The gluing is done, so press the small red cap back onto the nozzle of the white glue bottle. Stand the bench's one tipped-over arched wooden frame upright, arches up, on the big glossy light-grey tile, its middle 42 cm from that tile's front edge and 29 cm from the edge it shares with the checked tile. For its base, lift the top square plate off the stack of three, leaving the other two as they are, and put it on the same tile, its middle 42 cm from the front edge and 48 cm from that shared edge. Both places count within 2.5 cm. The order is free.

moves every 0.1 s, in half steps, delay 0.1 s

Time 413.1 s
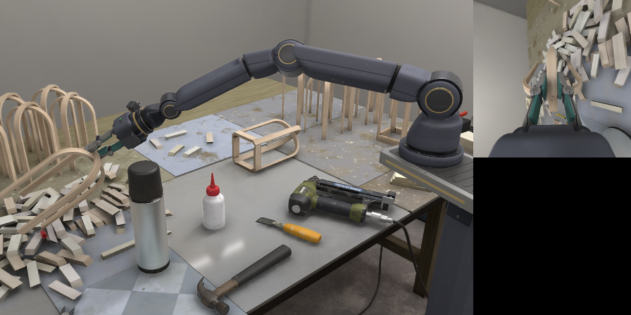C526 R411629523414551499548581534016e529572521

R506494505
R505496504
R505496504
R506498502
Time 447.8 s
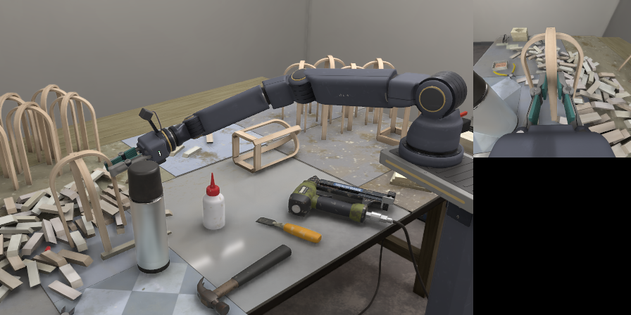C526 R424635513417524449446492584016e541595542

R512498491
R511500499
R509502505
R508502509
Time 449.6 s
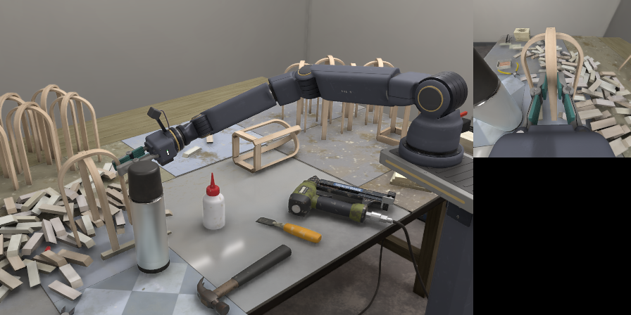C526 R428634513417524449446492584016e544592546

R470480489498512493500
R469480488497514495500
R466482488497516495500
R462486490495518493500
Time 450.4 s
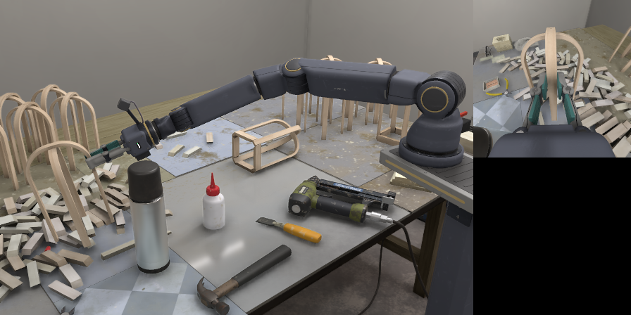C526 R412627508410531469468503595016e534586533

R459502494494522495500
R469504494495518496500
R481512498
R488516499
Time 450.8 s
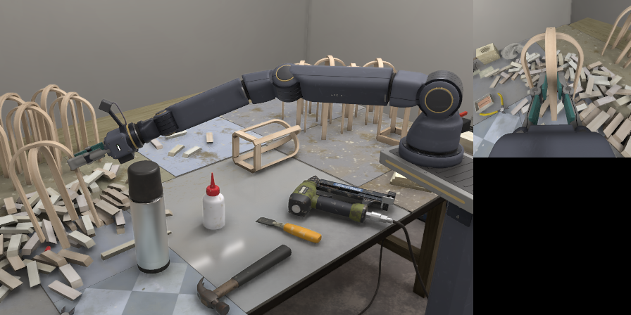C526 R403628507407534483485509599016e527587517

R493520499
R497518498
R498510499
hold
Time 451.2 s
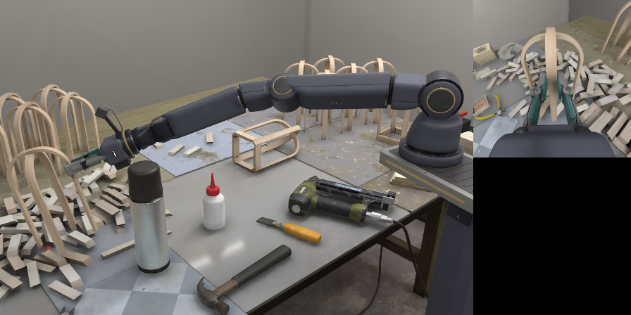C526 R402631507407534484486509599016e526591514

hold
hold
R499506502
R499510502
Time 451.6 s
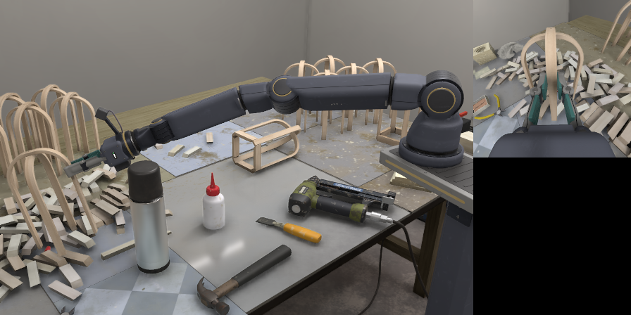C526 R402632507407534483486509599016e526592513

R500512500
R502512501
R502508501502498501500
R504504501504496498500
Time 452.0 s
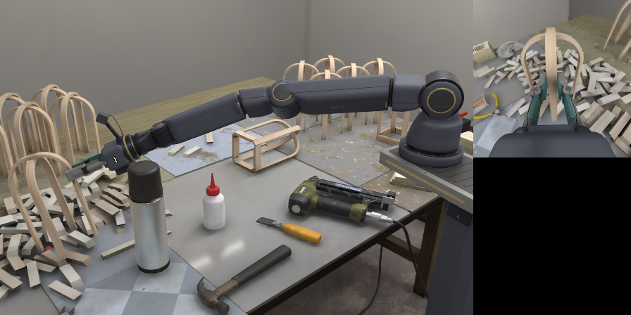C526 R402635507407533483485508599016e526594512

R507500498507492498500
R507496498508490499500
R510496497507492498500
R510494497508492496500
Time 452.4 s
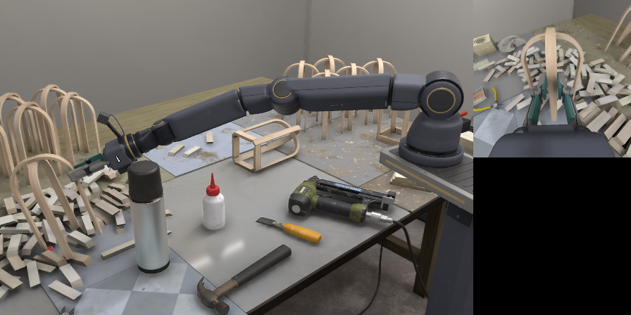C526 R404635506409536479479503598016e527591515

R508494496507492495500
R507494495507494495500
R505496497508496493500
R504494498505498494500
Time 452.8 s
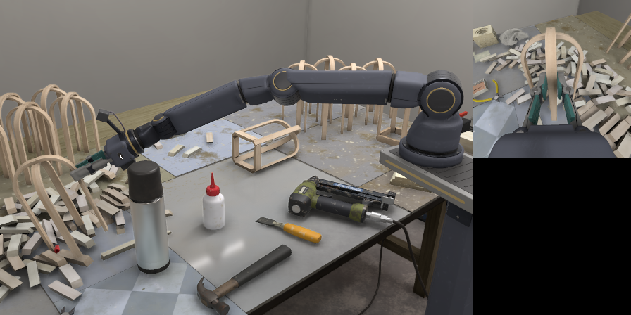C526 R405633505412541477475499597016e526586515

R502496497502498497500
hold
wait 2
R500500503
R502500504498502499500
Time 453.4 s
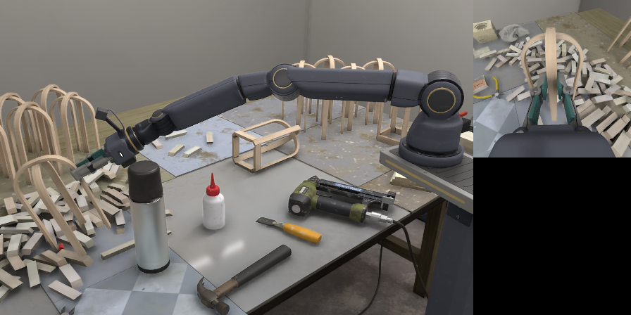C526 R406633505413543477474498596016e526584514

R505500504
R505500504
R504500501500498500500
R504498501
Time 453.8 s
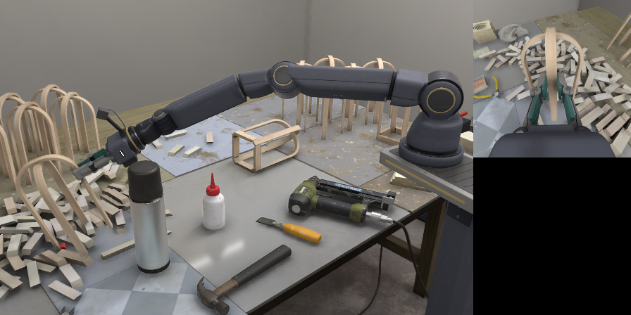C526 R407633506413544478475499597016e527583516

R504498501
R504500501
R503500500
R504500501
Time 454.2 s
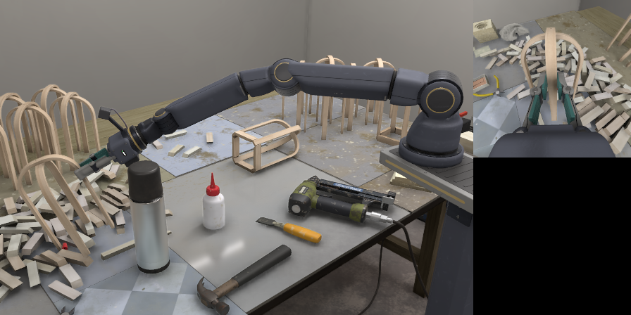C526 R408633506413544477474499596016e527582517

R504500501
R503498500
R500500500
R496500502
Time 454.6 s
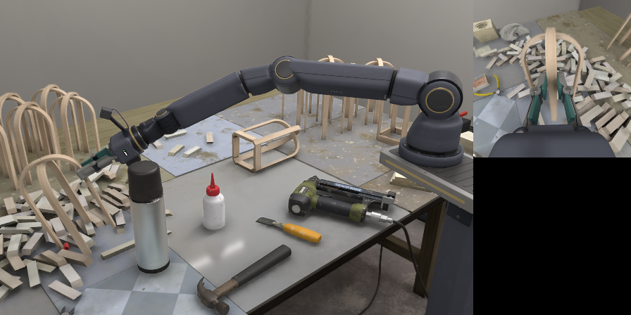C526 R408633506413544477474499596016e528581519

R493500502
R493500502
R493500502
R493498502
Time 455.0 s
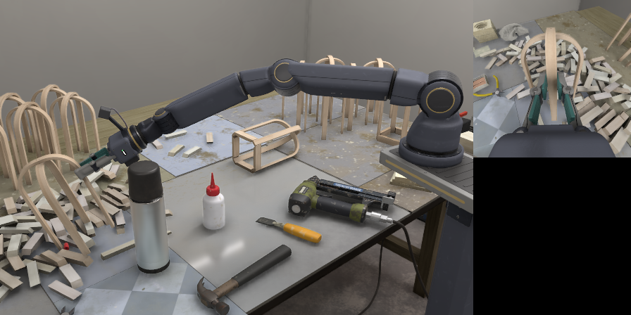C526 R407633507413544477474499596016e527583516

R496500502500502500500
hold
R500500500500500500500
hold
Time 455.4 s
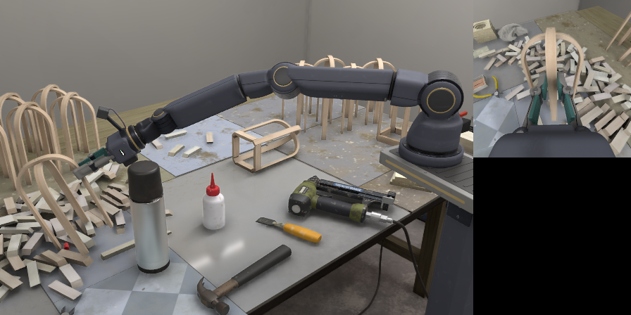C526 R407633507413544477474499597016e526584515

hold
R498498499498504499500
R497498498500508497500
R495498496500510497500
R497496498498512496500
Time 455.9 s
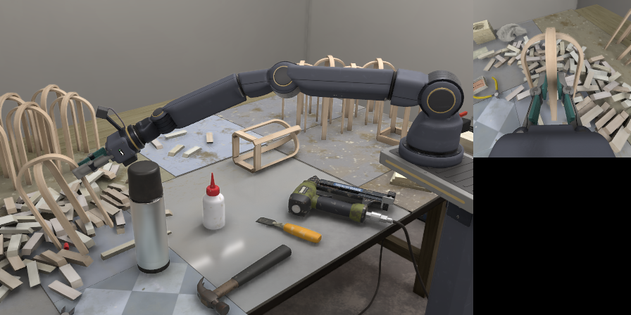C526 R406633507413545480477499597016e526582514

R497498498498512496500
R497498498498512496500
R496498499498512496500
R496498499498512496500
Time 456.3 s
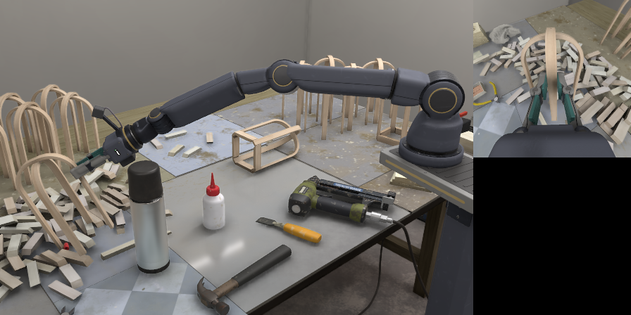C526 R405632506413548488487502599016e525579508

R496498499498514496500
R497498500498514496500
R497498500498514496500
R497498498498514496500
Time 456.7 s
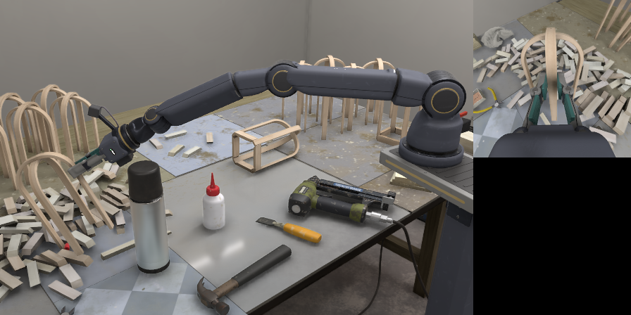C526 R405632506414550495496504600016e524578503

R498498496498512496500
R501496496498510496500
R504496495498508496500
R505496497498506496500
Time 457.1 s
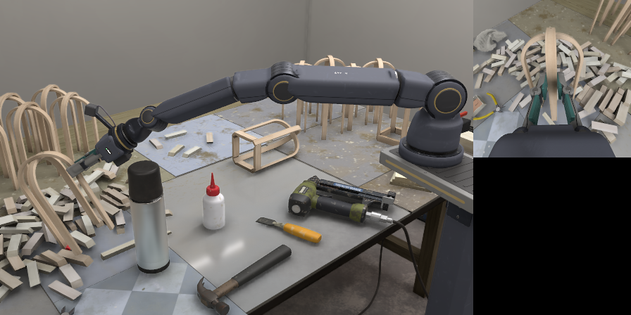C526 R405631505416554502506505600016e523578494

R505496497498504496500
R505498497
R502498497498502499500
R501498498
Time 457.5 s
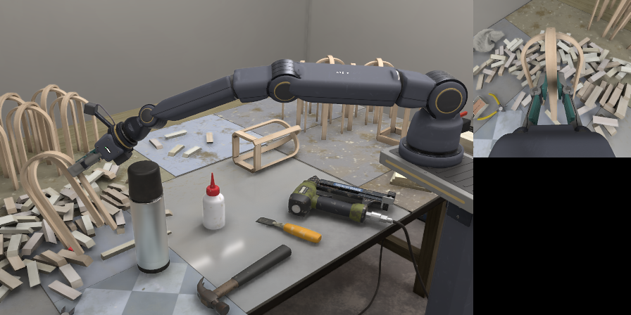C526 R406631504417556504508506599016e523576492

hold
hold
R501500498500500497500
R505498497
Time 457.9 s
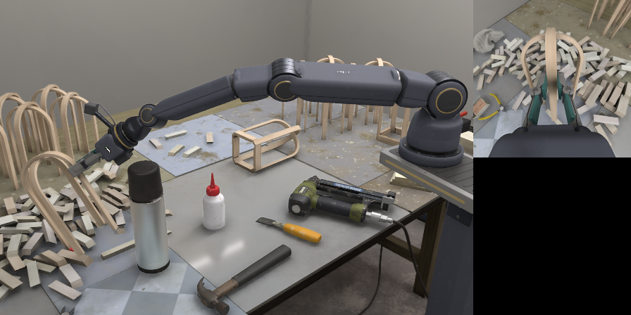C526 R406631504417556504509507599016e524576492

R507498495498502496500e502488501
R507498495498502493500e502490504
R507498495498500493500
R507496495499498494500
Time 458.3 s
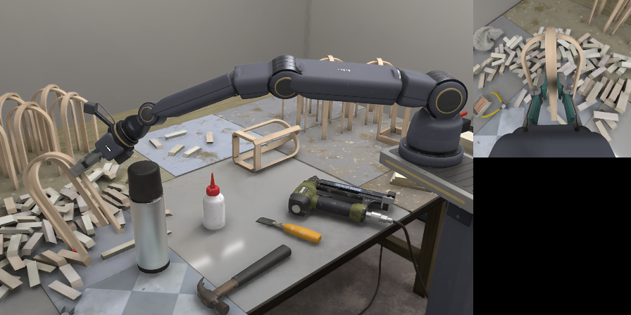C526 R407630503420560504510507599016e524574492

R505498494501496493500
R503498492501496493500
R505498491501496496500
R503498490501496496500
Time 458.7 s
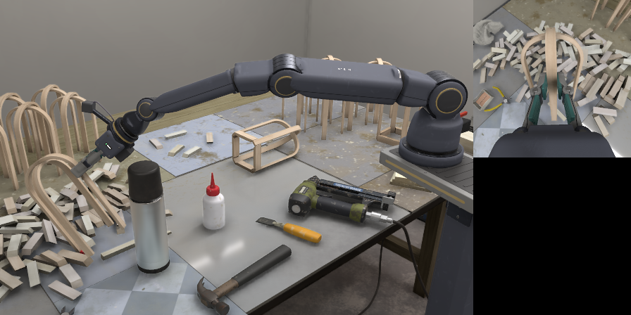C526 R408630502423564502508507599016e524574492

R502498491501494496500
R502498491501492496500
R501498493501494496500
R501498493501494496500
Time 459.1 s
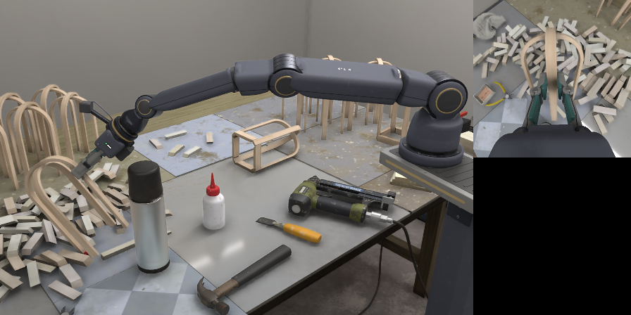C526 R409629499425567499504506600016e524574492

R501492496500492500500
R498486499500492503500
R498482499502492504500
R498482499502490504500
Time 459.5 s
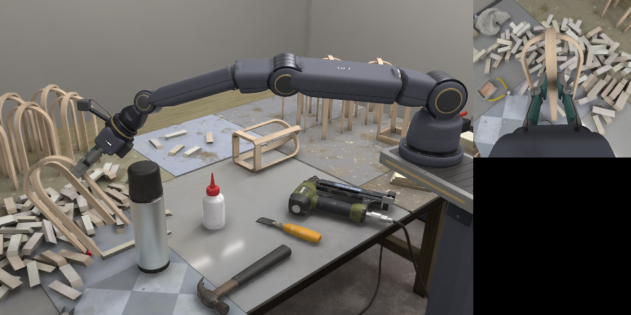C526 R409628499426567496499505600016e524574493

R499486504501488508500
R501492508502484514500
R504494508501478518500
R504500511501476521500
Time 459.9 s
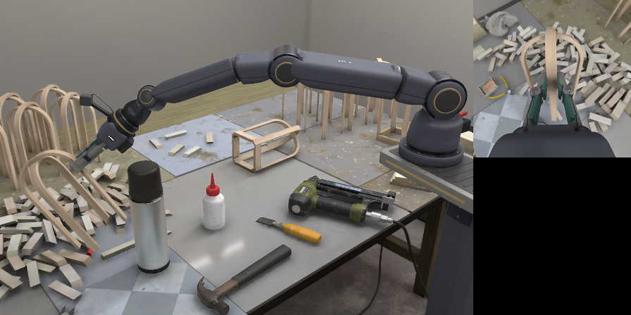C526 R409625500422562489489503599016e525569498

R503504515500480526500
R500510516496488525500
R497508513495494519500
R498506509497496513500
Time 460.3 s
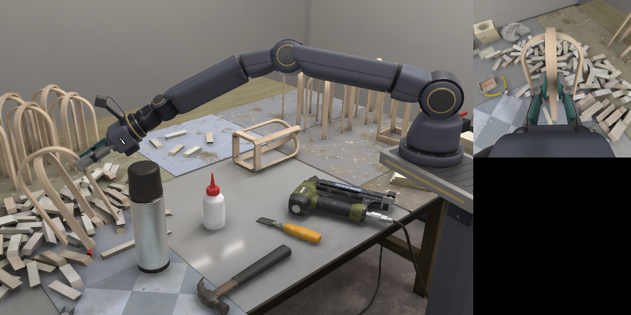C526 R409626503414546478475501597016e528574519

R501502506499498507500
hold
hold
hold
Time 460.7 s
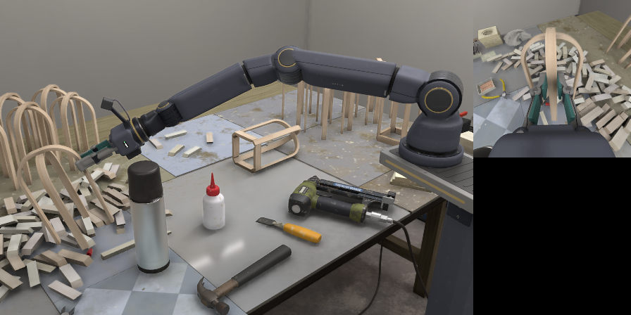C526 R410627504412542476474500597016e529576522

R512502501498502503500
R522506504493502505500
R528504507493502505500
R531504506493504505500
